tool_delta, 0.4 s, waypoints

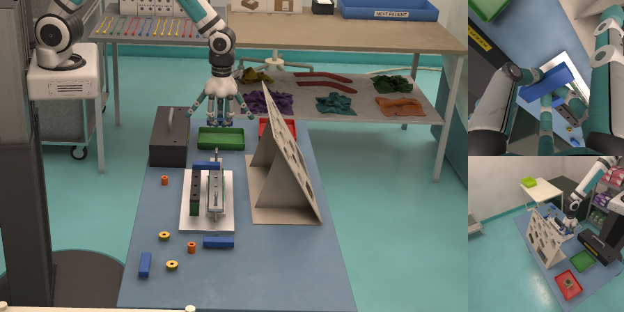R -9 813 1843, 1 100 0, 2 0 -100, 24, tips 0 -20 146, 97 -31 142, 11 17 146, -11 16 146, -99 -32 141. Base. Camera 1802, 2 45 89, 100 -4 0

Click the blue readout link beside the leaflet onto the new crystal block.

R455572455500499499485t500507497i503499498m499494497r502495498l499500499 B500500500
